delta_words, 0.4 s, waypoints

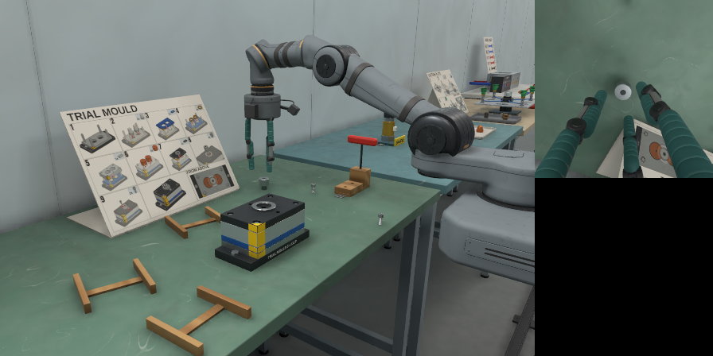R -14 336 1203, 0 100 0, 52 -1 -85, 50. Base. Camera 411, 0 30 95, 100 1 0

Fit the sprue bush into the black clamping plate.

R right 2 down 39 away 2 close 9
